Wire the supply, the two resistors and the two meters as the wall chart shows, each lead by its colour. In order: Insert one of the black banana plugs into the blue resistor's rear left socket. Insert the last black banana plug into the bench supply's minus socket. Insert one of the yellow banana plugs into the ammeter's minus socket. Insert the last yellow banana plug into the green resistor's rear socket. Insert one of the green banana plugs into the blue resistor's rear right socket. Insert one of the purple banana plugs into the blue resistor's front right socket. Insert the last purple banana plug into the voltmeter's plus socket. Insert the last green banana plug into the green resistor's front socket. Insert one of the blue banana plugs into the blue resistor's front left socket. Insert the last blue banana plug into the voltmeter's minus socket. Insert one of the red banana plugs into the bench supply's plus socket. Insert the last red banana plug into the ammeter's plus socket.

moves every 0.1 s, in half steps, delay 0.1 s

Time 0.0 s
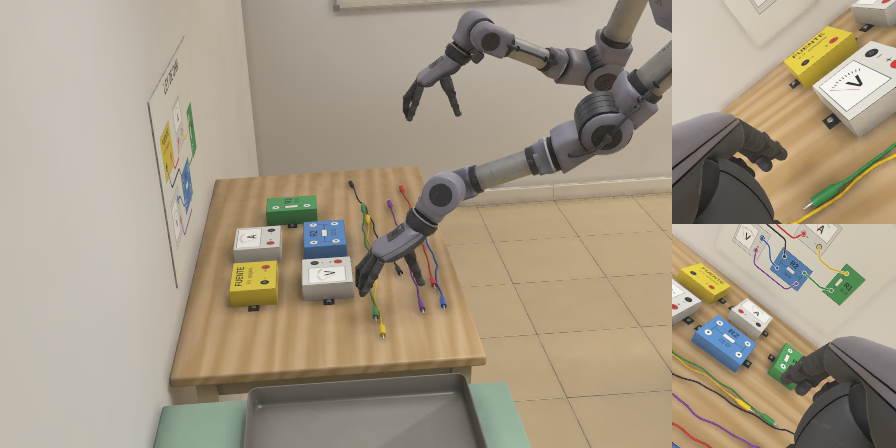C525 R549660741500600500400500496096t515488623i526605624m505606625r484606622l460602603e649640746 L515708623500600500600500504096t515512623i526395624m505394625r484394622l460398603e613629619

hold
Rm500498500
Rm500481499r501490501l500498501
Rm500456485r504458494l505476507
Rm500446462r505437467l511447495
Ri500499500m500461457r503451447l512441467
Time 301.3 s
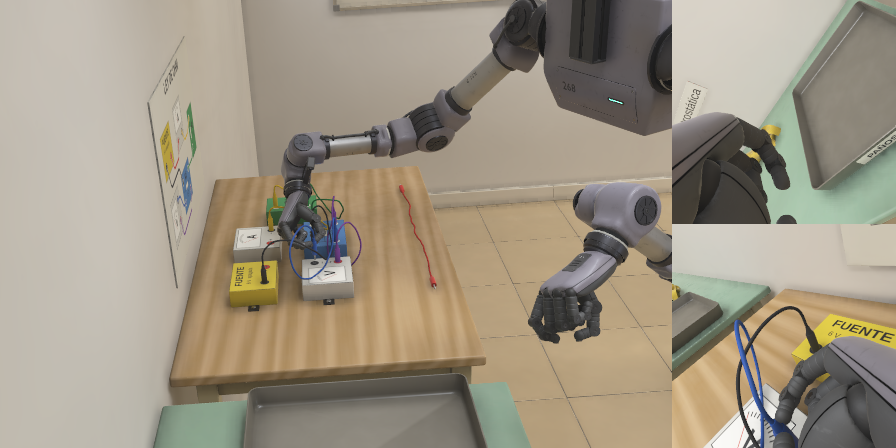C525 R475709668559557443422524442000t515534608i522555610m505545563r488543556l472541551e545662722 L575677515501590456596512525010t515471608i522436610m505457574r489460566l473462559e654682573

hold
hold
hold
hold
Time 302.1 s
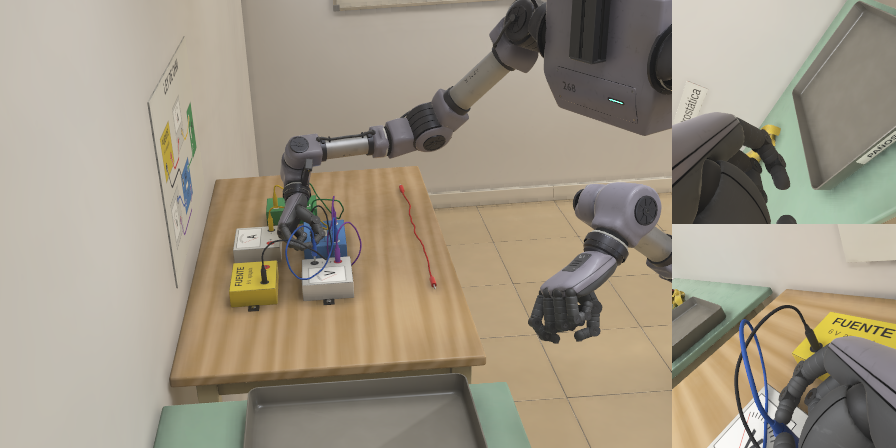C525 R475709668561554441422524442000t514534608i522555610m505545563r488543556l472541551e544662721 L575677515501590456596512525010t515471608i522436610m505457574r489460566l473462559e654682573

R500504500
hold
hold
hold
R498502501
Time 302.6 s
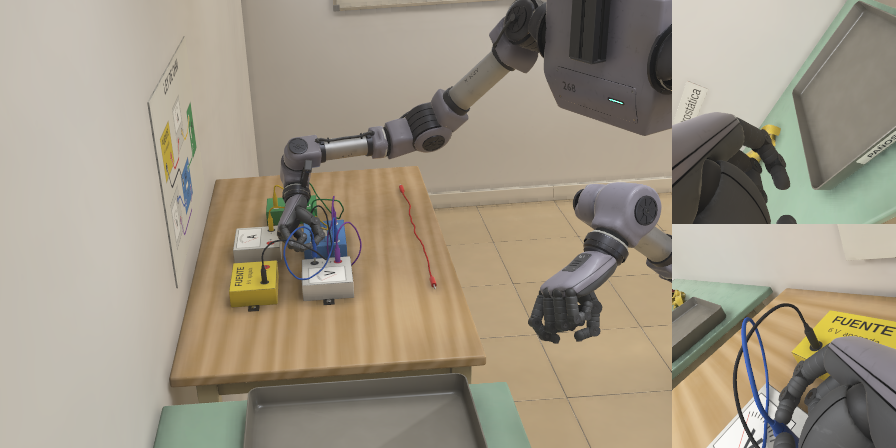C525 R475710668561553441422524442000t514534608i522555610m505545563r488543556l472541551e543662721 L575677515501590456596512525010t515471608i522436610m505457574r489460566l473462559e654682573

hold
R499502498
R499502498
R500502500
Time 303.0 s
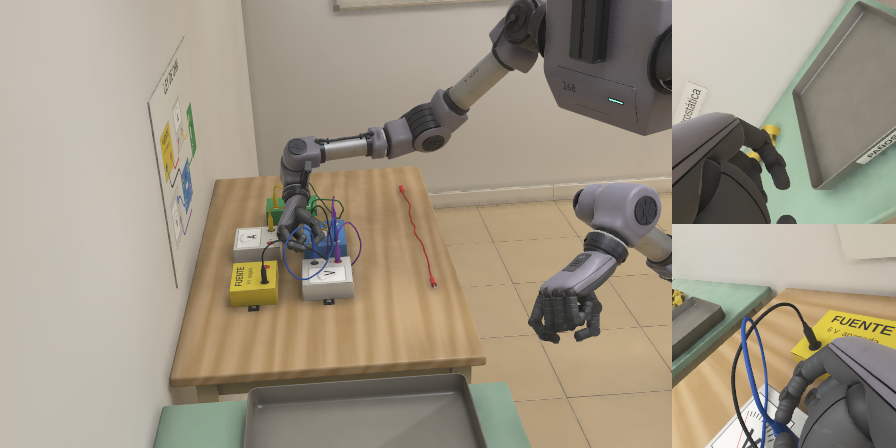C525 R475710668561553441422524442000t514534608i522555610m505545563r488543556l472541551e543661720 L575677515501590456596512525010t515471608i522436610m505457574r489460566l473462559e654682573

R500502500
hold
hold
hold
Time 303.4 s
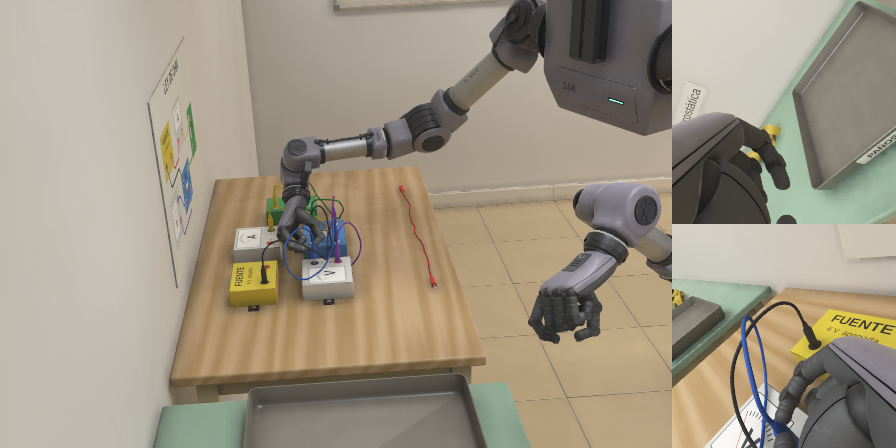C525 R475711668561553441422524442000t514534608i522555610m505545563r488543556l472541551e543662720 L575677515501590456596512525010t515471608i522436610m505457574r489460566l473462559e654682573

R500502500t502506498
R500506500i500494496
R500506500t502505498
R501506502t501505498i500495497r500499501
Rt501506498i500494497
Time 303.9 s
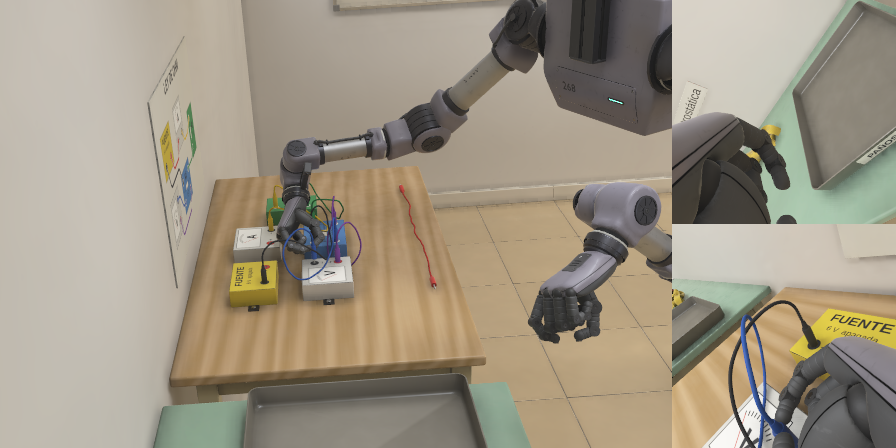C525 R475711668561553441422524442001t515534608i522555610m505545563r488543556l472541551e543661719 L575677515501590456596512525010t515471608i522436610m505457574r489460566l473462559e654682573

Rt501507497i500493496
Rt501508497r500500499
Ri500492495
Rt501510496i499491494
hold
R504504499i499491495
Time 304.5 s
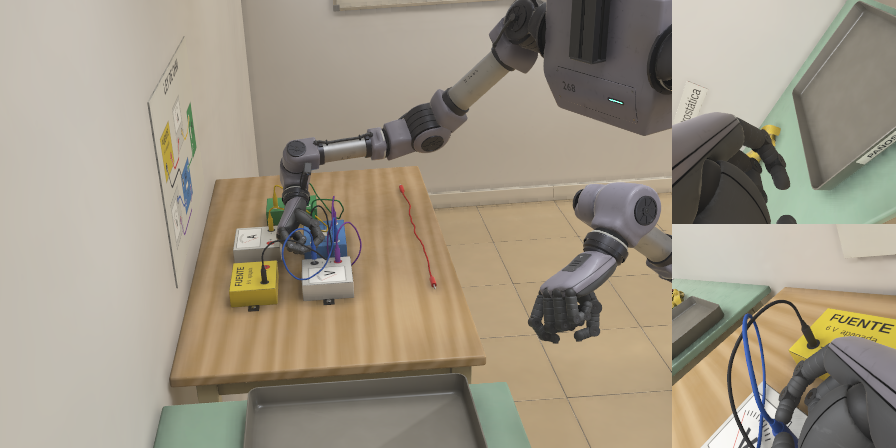C525 R475711668561554441422524442001t515534608i522555610m505545563r488543556l472541551e543661719 L575677515501590456596512525010t515471608i522436610m505457574r489460566l473462559e654682573

Rt501509496
hold
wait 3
R504506499
hold
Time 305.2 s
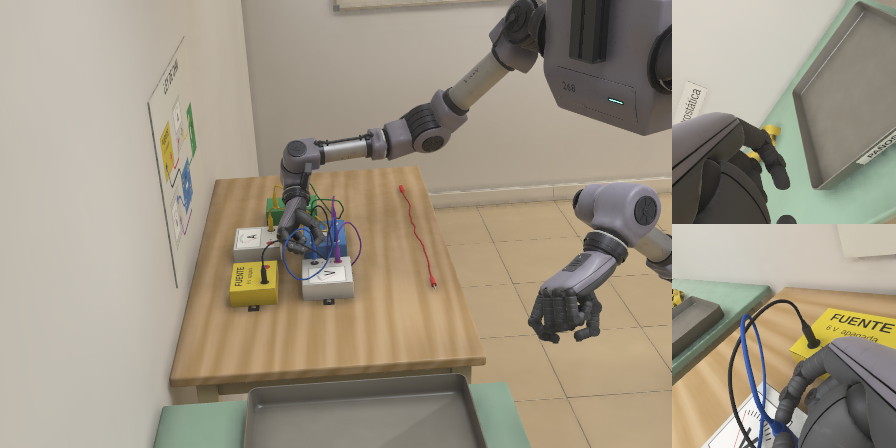C525 R475711668561554441422524442001t515534608i522555610m505545563r488543555l472541551e543662720 L575677515501590456596512525010t515471608i522436610m505457574r489460566l473462559e654682573

R503508500
hold
hold
hold
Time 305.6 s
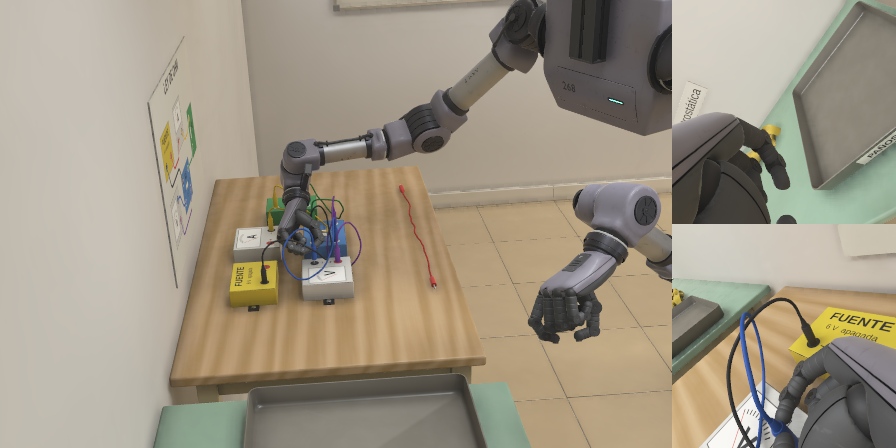C525 R475712668561554441422524442000t514534608i522555610m505545563r488543555l472541551e543662719 L575677515501590456596512525010t515471608i522436610m505457574r489460566l473462559e654682573

hold
hold
hold
hold
hold
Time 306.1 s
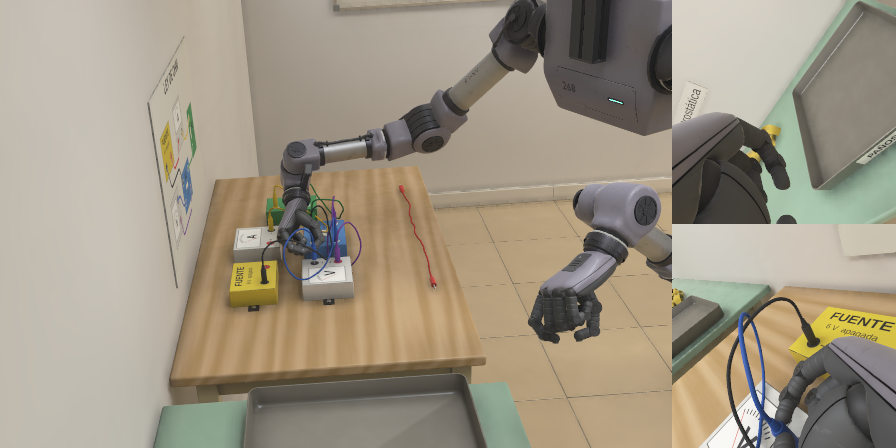C525 R475712668561554441422524442000t514534608i522554610m505545563r488543555l472541551e543662719 L575677515501590456596512525010t515471608i522436610m505457574r489460566l473462559e654682573

hold
hold
hold
hold
